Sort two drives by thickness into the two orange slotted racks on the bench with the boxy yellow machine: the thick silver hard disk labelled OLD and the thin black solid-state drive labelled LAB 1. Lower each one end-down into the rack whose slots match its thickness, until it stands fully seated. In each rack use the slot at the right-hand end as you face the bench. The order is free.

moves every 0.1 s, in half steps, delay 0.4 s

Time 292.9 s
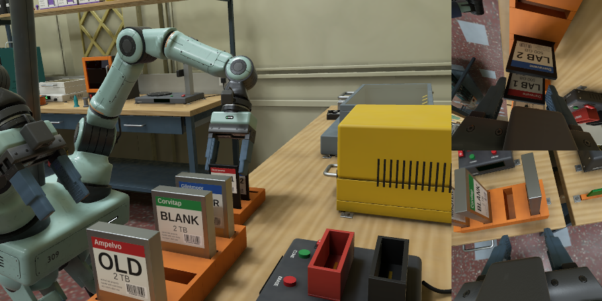C515 R434557392552582475457500410058e330519409 L494571463479586454591500457069e442500524

L500514500
L502514501
L502514501
L502514501
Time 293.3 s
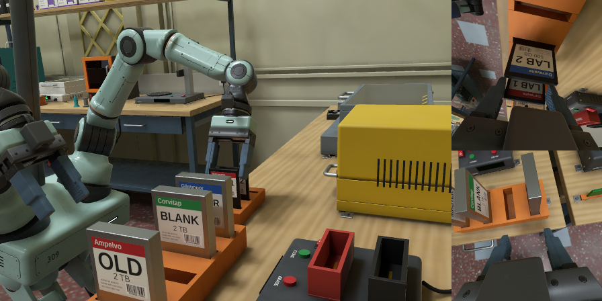C515 R434557392552582475457500410058e330519409 L493573463479586454591500458069e442501524

L500512500
hold
L500500500
hold
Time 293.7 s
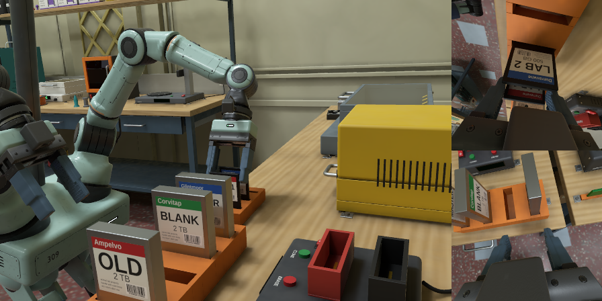C515 R434557392552582475457500410058e330519409 L494575463479586454591500458069e443501523

hold
hold
hold
hold
L500500500500500500521
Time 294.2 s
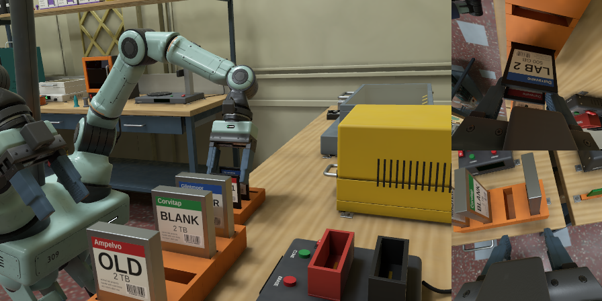C515 R434557392552582475457500410058e330519409 L494575463479586454591500458069e443502523

hold
hold
hold
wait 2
L498488499
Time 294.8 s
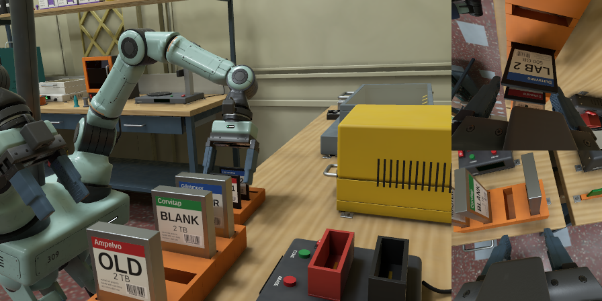C515 R434557392552582475457500410058e330519409 L494575463479586454591500458090e443501523

L498464499
L494438509
L487418527
L473410552
L460414579500498500500
L453426589
L455442585499496502500
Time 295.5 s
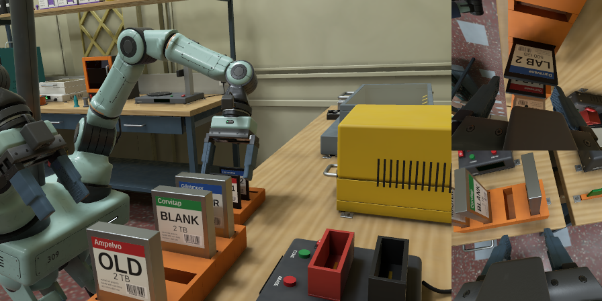C515 R435557392552582475457500410058e330519409 L493571463479586454591500458090e442500524

L466460564
L481478537
hold
L496498505
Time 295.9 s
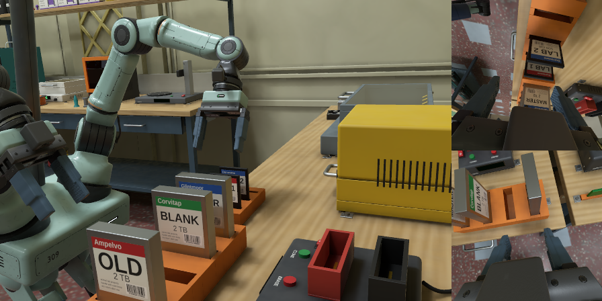C515 R434557392552582475457500410058e330519409 L489558473480586454591499459090e436493536

hold
hold
hold
hold
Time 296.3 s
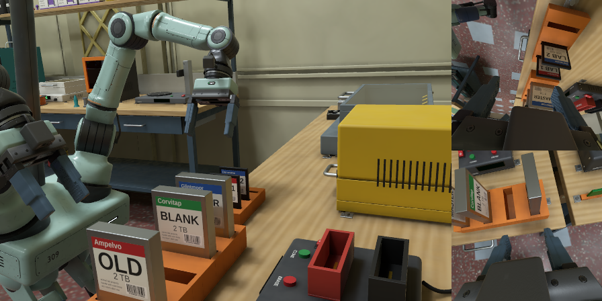C515 R434557393552582475457500410058e330519409 L484553481480586453591500460090e432490545

hold
hold
hold
hold
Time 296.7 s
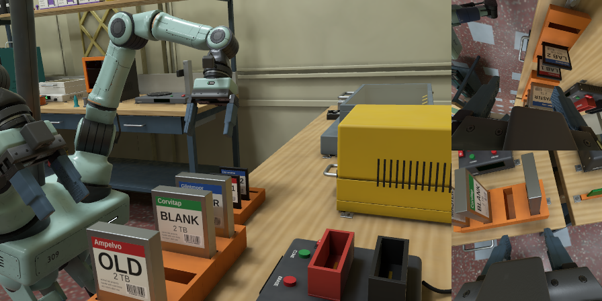C515 R434557393552582475457500410058e330519409 L484553481479586453591500459090e432490546

hold
hold
hold
hold
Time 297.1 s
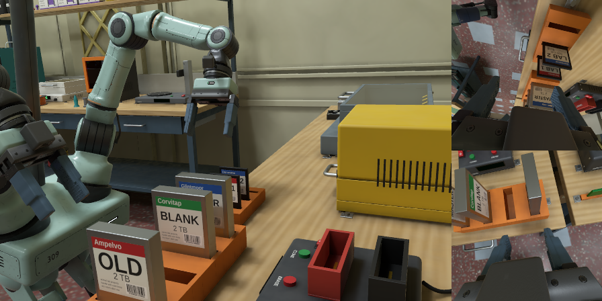C515 R434557392552582475457499410058e330519409 L484553481479586453591500459090e432490546

done
